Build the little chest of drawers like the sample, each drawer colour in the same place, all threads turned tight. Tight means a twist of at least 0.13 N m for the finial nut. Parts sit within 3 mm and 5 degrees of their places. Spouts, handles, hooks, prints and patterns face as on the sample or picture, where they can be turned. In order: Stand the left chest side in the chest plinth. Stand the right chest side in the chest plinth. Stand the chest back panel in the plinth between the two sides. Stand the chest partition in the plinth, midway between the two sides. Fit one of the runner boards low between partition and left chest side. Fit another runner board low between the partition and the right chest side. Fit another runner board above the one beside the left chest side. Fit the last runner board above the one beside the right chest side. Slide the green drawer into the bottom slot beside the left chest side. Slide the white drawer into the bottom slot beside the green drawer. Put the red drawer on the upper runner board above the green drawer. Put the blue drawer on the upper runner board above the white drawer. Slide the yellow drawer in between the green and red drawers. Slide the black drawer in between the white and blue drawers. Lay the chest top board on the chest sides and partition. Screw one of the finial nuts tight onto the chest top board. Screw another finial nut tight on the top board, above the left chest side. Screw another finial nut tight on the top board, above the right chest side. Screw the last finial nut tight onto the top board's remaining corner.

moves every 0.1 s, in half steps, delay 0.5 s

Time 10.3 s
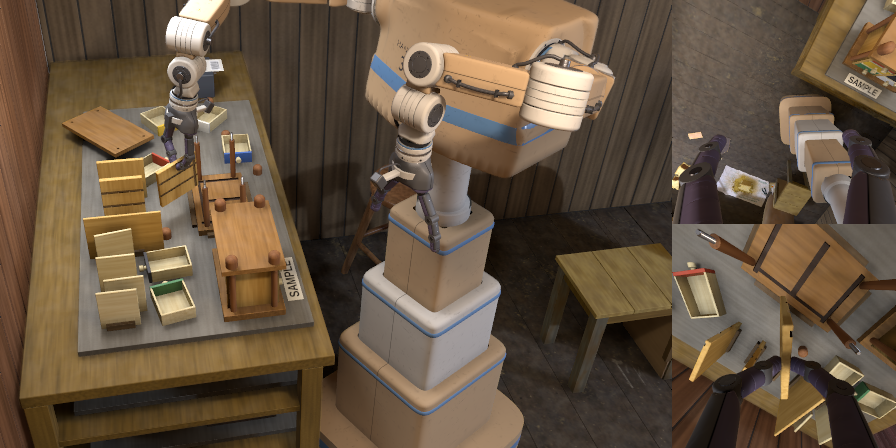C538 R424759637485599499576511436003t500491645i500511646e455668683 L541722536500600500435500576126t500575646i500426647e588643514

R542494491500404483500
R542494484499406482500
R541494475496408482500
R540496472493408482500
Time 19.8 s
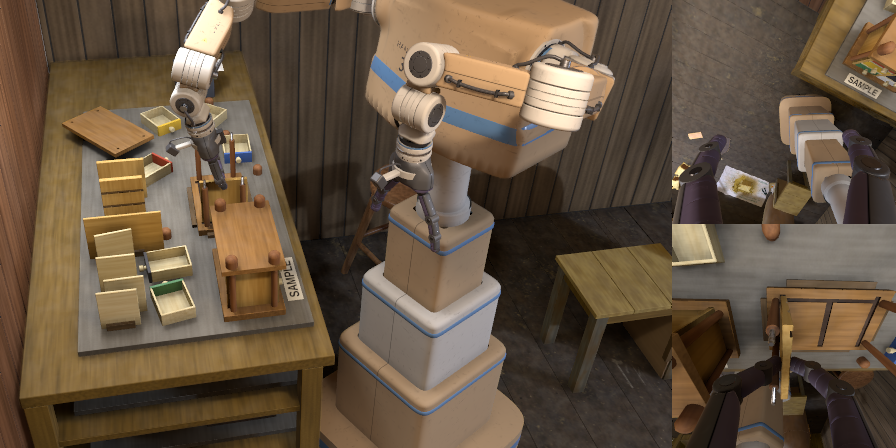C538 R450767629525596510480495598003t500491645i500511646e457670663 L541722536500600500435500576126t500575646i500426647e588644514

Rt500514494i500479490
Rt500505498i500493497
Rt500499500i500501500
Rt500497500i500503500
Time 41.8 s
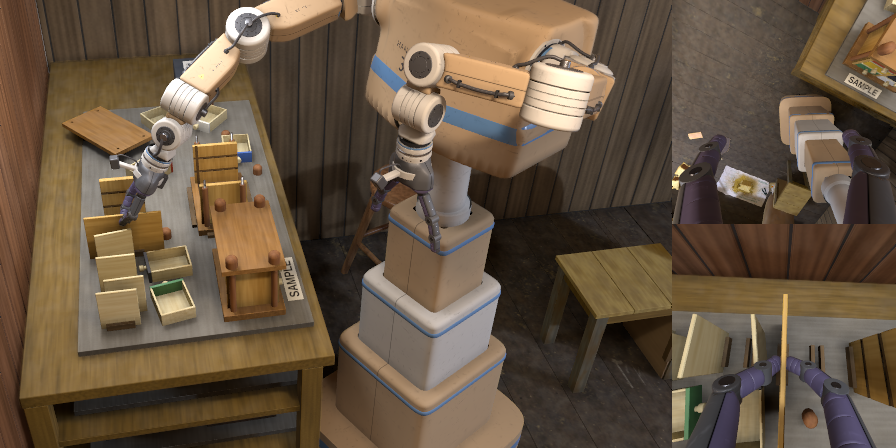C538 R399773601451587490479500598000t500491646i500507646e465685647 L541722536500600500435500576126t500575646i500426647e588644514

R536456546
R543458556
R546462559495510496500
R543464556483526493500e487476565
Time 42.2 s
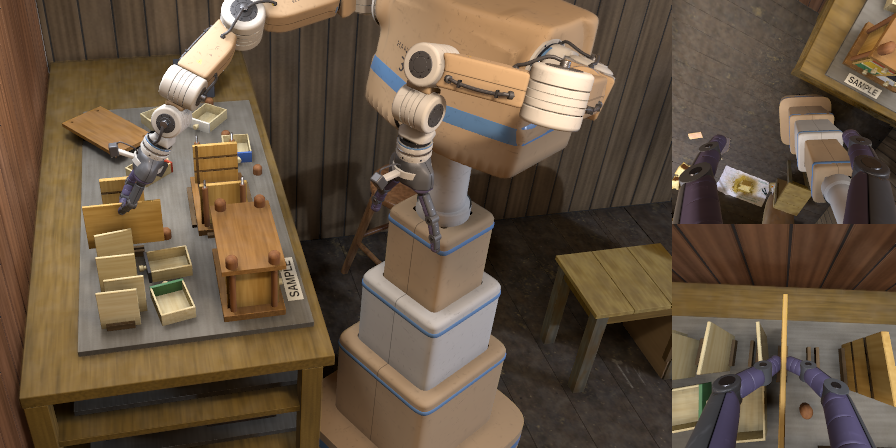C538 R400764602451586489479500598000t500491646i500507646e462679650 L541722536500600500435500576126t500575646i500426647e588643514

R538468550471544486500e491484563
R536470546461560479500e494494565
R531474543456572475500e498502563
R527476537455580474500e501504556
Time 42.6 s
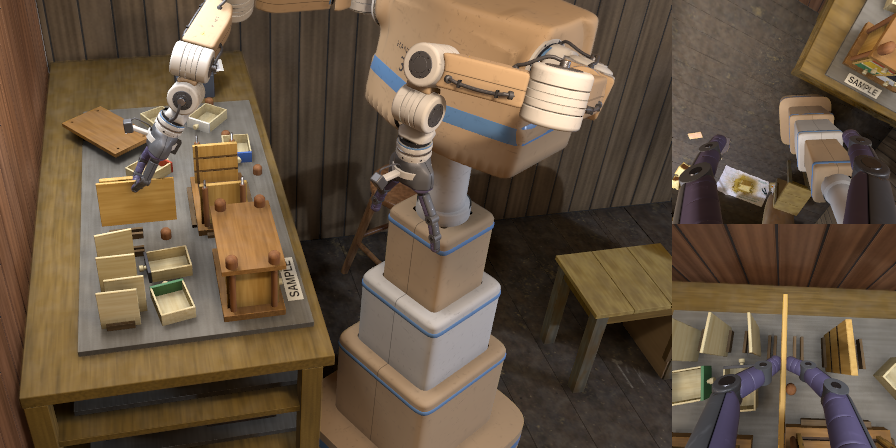C538 R407755612451586489480501598000t500491646i500507646e457670663 L541722536500600500435500576126t500575646i500426647e588644514

R526478532456582472500e503506547
R525478531455584470500e504508548
R521480528458582469500e507504545
R521482525459582468500
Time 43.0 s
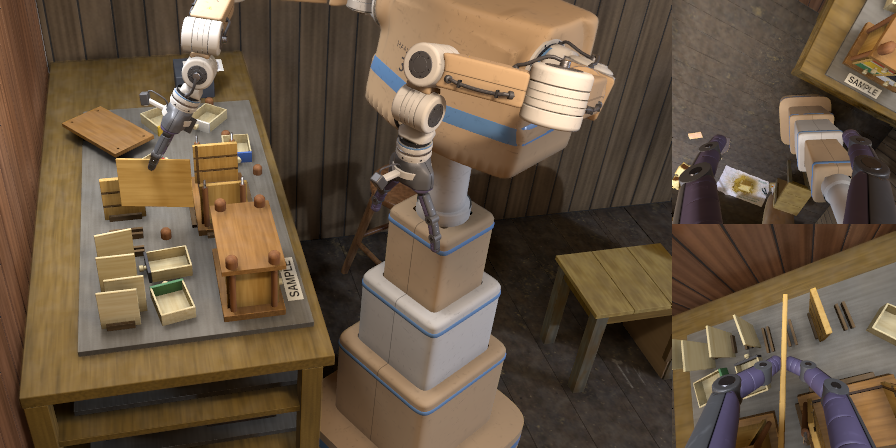C538 R415749622456588485517525595000t500491646i500507646e455666680 L541722536500600500435500576126t500575646i500426647e588644514

R519484521461584466500
R519484521462586464500
R518484523466584462500
R518484523467584461500
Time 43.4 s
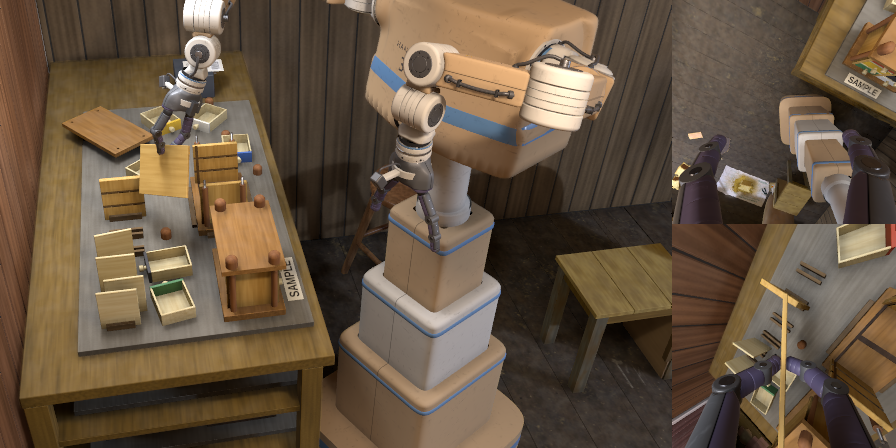C538 R420745629464591479573542555000t500491646i500507646e456667693 L541722536500600500435500576126t500575646i500426647e588644514

R517484520469586457500
R517484520472586457500
R517486520475586457500e511498523
R517486520476584455500e512498521
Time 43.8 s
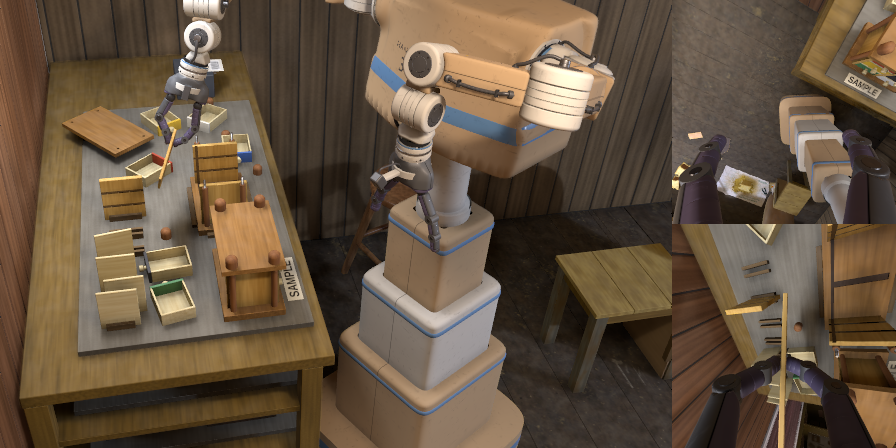C538 R424742634472592472596526489000t500491646i500507646e458668703 L541722536500600500435500576126t500575646i500426647e588644514

R516484519477586453500e509500524
R516486519480586453500
R516488519482586450500
R516490519485584449500
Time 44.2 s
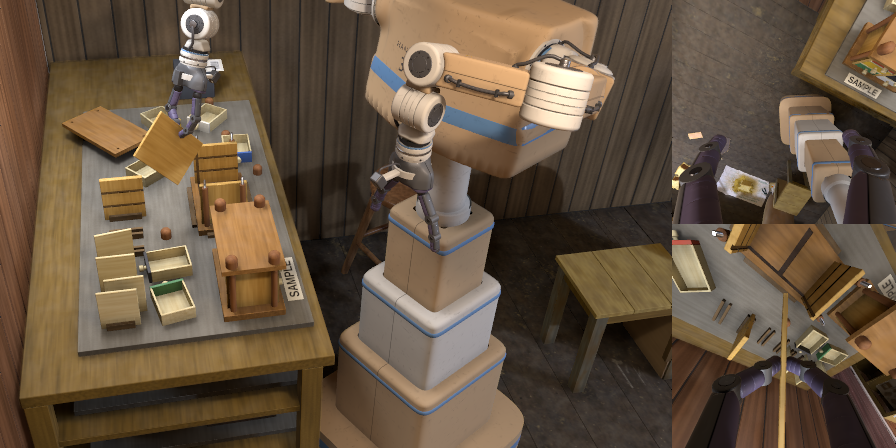C538 R427739638481592467571489430000t500491646i500507646e461670710 L541722536500600500435500576126t500575646i500426647e588644514

R516488519486586448500
R517490517489586444500
R514494515493582445500
R512496514494582444500
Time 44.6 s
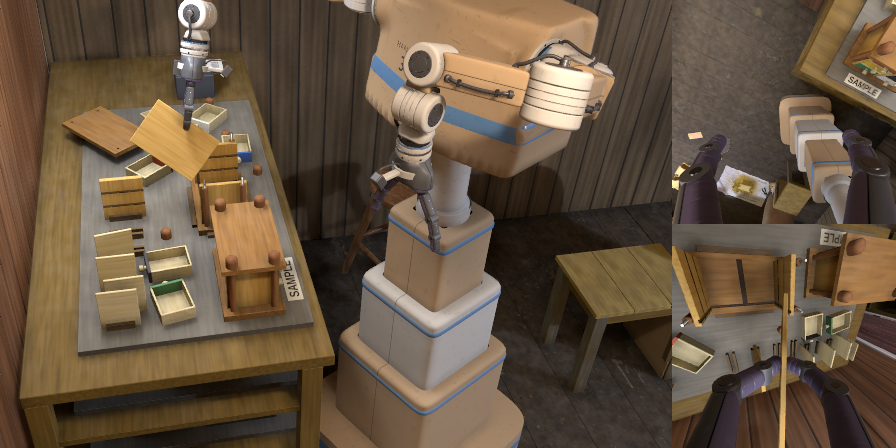C538 R430737642490591461507461408000t500491646i500507646e463669716 L541722536500600500435500576126t500575646i500426647e588644514

R512498511495574449500
R508504509498562456500
R506510505500542470500
R504518501499522484500
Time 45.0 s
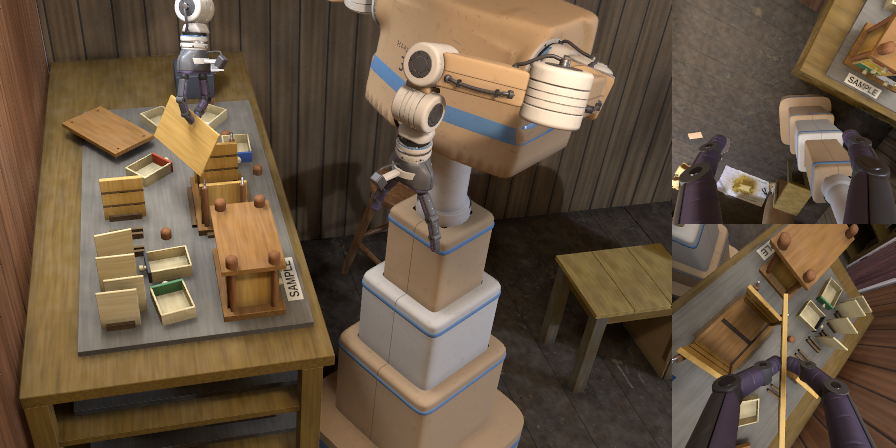C538 R433735646500589455437465431000t500491646i500507646e466670720 L541722536500600500435500576126t500575646i500426647e588644514

R503516500501508496500
R503508500
hold
R504496501500500500500
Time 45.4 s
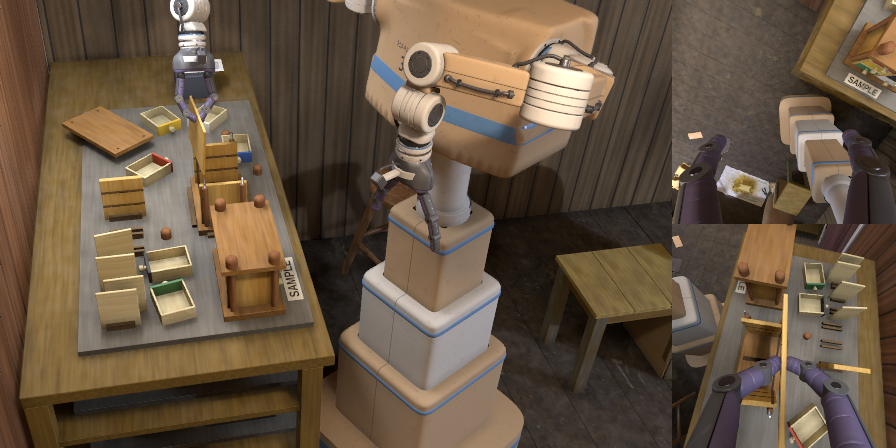C538 R435737648508587451404494473000t500491646i500507646e467671722 L541722536500600500435500576126t500575646i500426647e588644514

hold
R503498500
R500504497
R500508497
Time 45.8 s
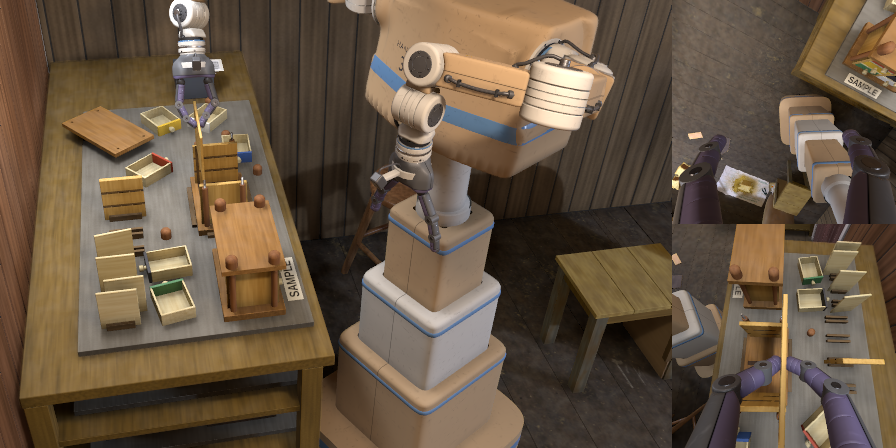C538 R435740648508587451402498480000t500491646i500507646e467673722 L541722536500600500435500576126t500575646i500426647e588644514

R501506498
R503504500
R504502498
R504504498
R504506501
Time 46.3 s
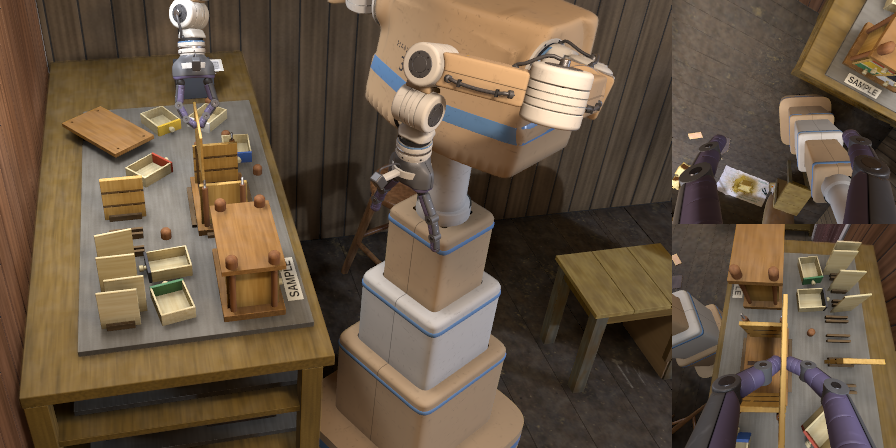C538 R434740648508587451402498480000t500491646i500507646e467673721 L541722536500600500435500576126t500575646i500426647e588644514

R504506501
hold
hold
hold
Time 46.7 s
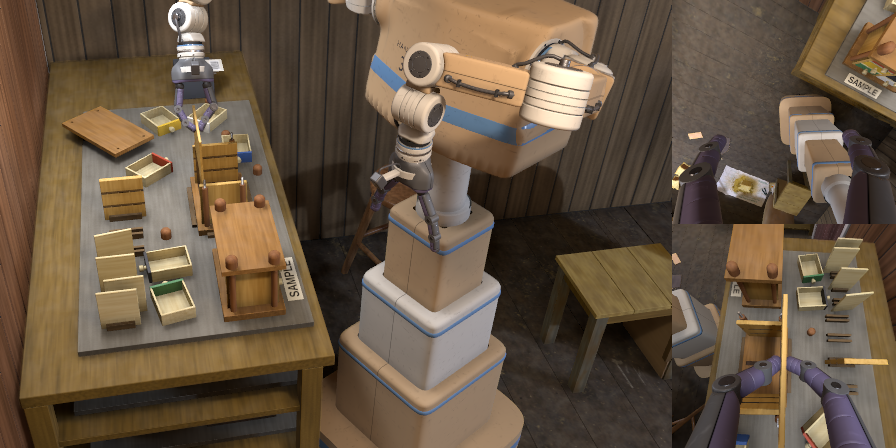C538 R434742648509587451402498480000t500491646i500507646e466673721 L541722536500600500435500576126t500575646i500426647e588644514

hold
R503496500
R502496497
hold
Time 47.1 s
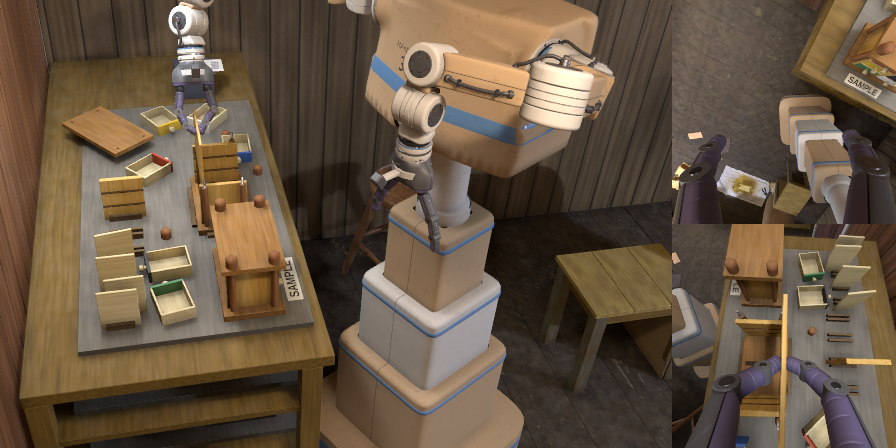C538 R434744648508587451402498480000t500491646i500507646e466674721 L541722536500600500435500576126t500575646i500426647e588644514

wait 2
R503514500
R503534500
R503546500e493508490
R504552501
R503556500
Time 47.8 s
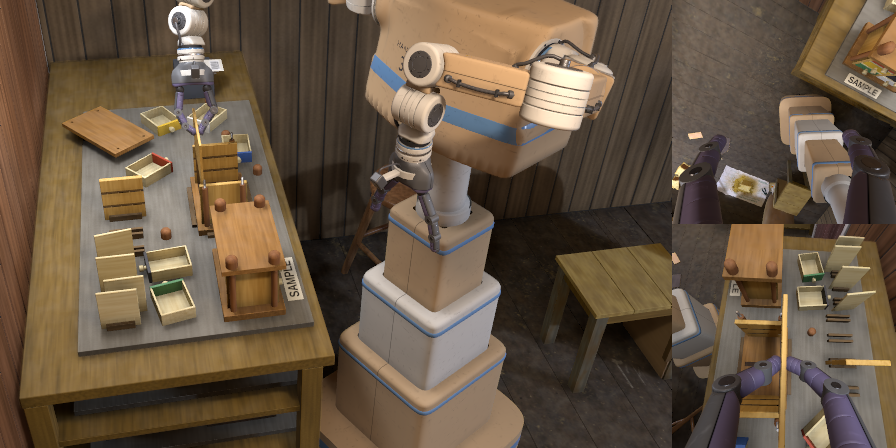C538 R434744647508587451402498480000t500491646i500507646e466674720 L541722536500600500435500576126t500575646i500426647e588644514

R504556501
R504552501
R503546500
R503530500
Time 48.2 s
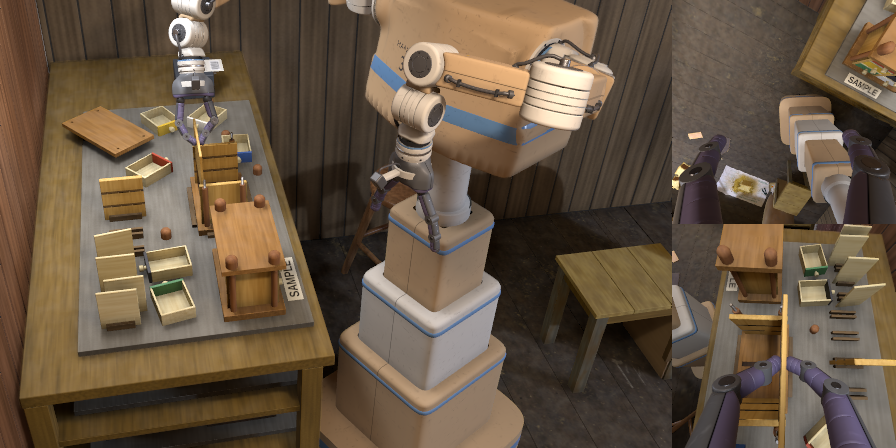C538 R434752647509587451402498480000t500491646i500507646e466675720 L541722536500600500435500576126t500575646i500426647e588644514

R504516498
R503510500
R503508500
hold
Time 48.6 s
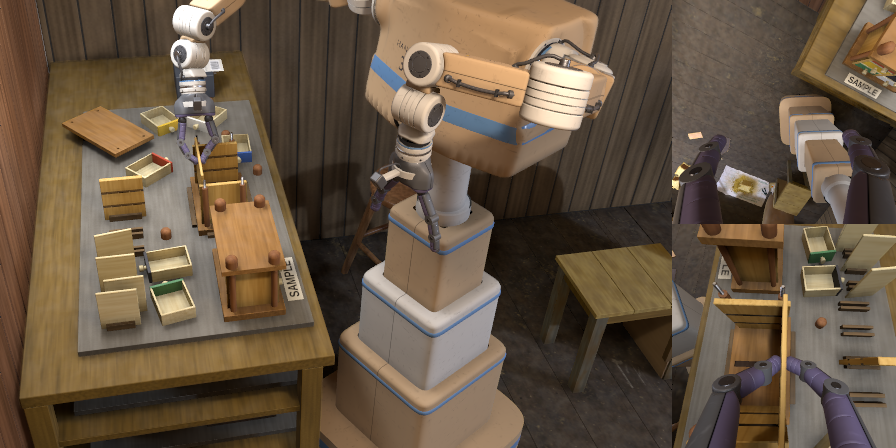C538 R434765647509587451402499480000t500491645i500507646e465679717 L541722536500600500435500576126t500575646i500426647e588644514

hold
R503498500
hold
Rt500513494i500481490
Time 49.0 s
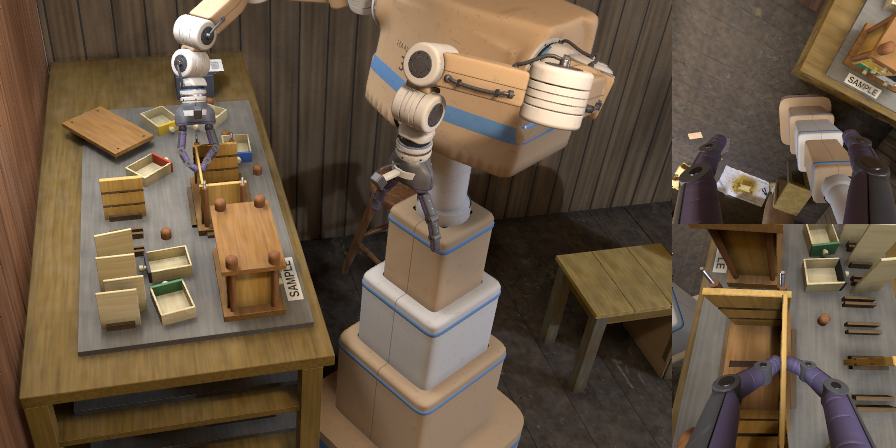C538 R434770647509587451402498480000t500491645i500507646e464681716 L541722536500600500435500576126t500575646i500426647e588644514

Rt500504498i500493497
Rt500499500i500501500
Rt500497500i500503500
Rt500495500i500505500
Rt500486500i500515500
Rt500488500i500513500
Rt500493500i500509500
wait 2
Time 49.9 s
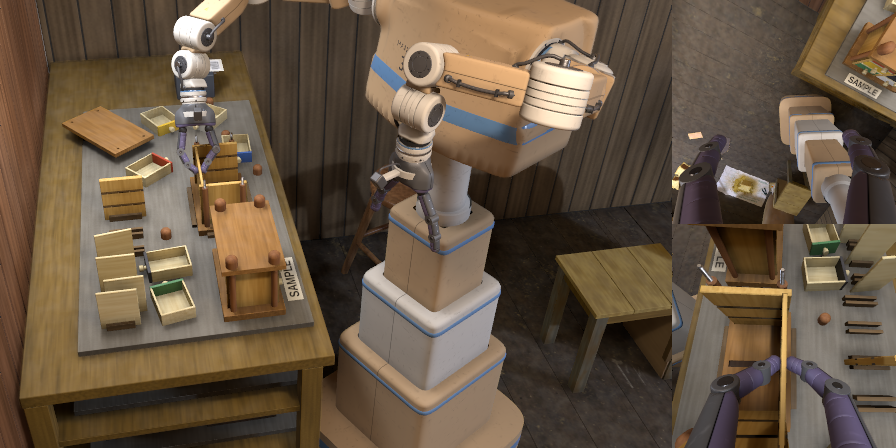C538 R434770647508587451402498480004t500489646i500509647e464682716 L541722536500600500435500576126t500575646i500426647e588644514

R504492501
R504478501
R503462500
R503452500502496504500
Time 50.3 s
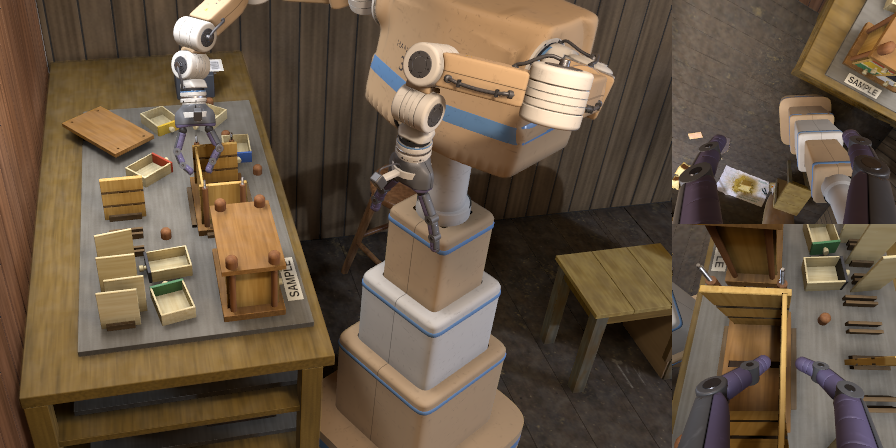C538 R434770647508587451402498480028t500476646i500521647e464682716 L541722536500600500435500576126t500575646i500426647e588644514

R502448497503488510500
R494456495506476519500
R479470492510464527500
R462480484514452535500
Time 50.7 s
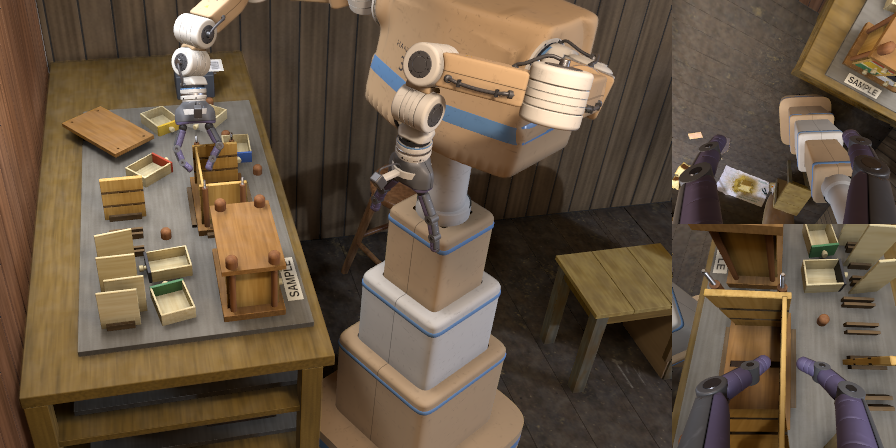C538 R434767647508587451402498480028t500477646i500522647e464681716 L541722536500600500435500576126t500575646i500426647e588644514

R445486480518444540500e472484440
R438494479520442540500
R437498478523440539500
R438504479526438536500
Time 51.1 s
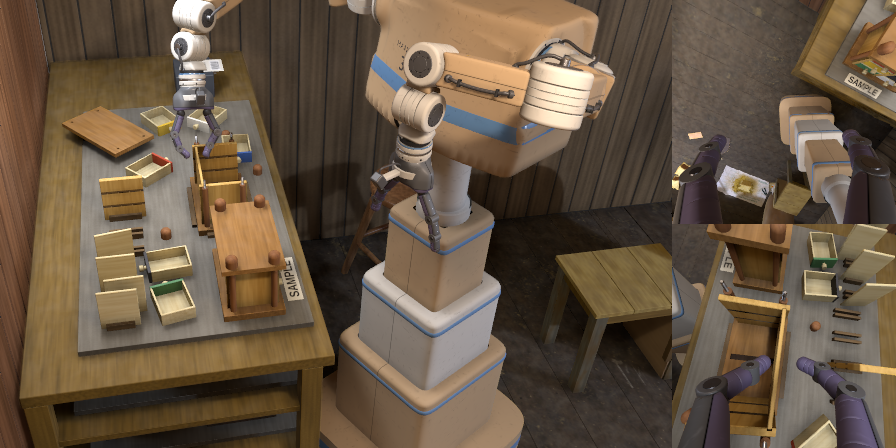C538 R432758647505589454406489467028t500477646i500522647e465677718 L541722536500600500435500576126t500575646i500426647e588644514

R437508478527438535500
R438514479529438531500
R440518481530438530500
R444522481531442525500
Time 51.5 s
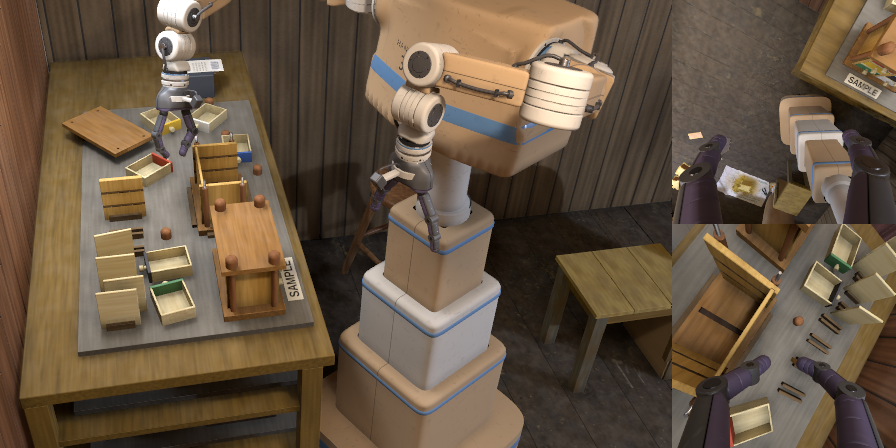C538 R419757643495594467434472430028t500477646i500522647e459675707 L541722536500600500435500576126t500575646i500426647e588643514

R449522482529446521500
R463516486523458517500
R479510492516472512500
R492504497508488506500
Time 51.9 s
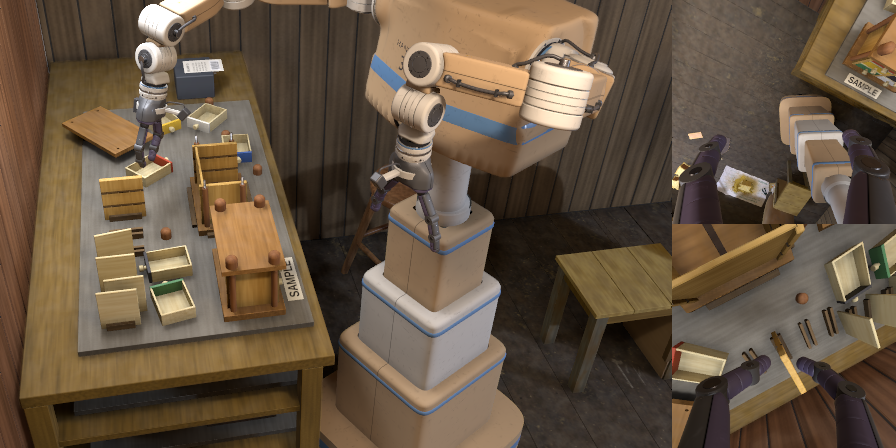C538 R405760639485597482480479404028t500477646i500522647e455674688 L541722536500600500435500576126t500575646i500426647e588643514

hold
R506498502500500503500
hold
hold
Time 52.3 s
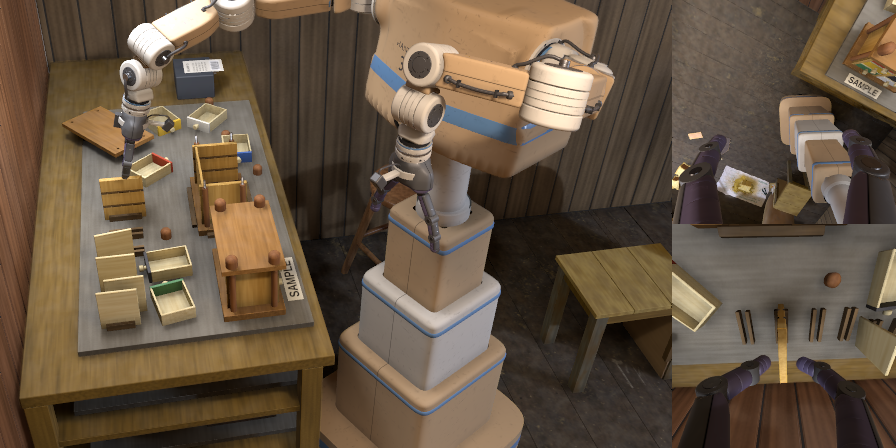C538 R394765636477597493517497402028t500477646i500522647e456677667 L541722536500600500435500576126t500575646i500426647e588643514

hold
hold
R510496503
hold
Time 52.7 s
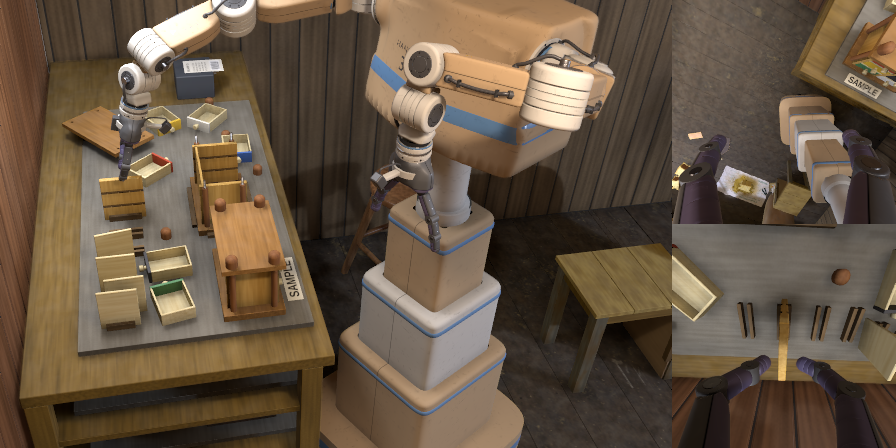C538 R393765635475597494521500402028t500477646i500522647e457678663 L541722536500600500435500576126t500575646i500426647e588643514

R509496504
hold
hold
hold
R504506501
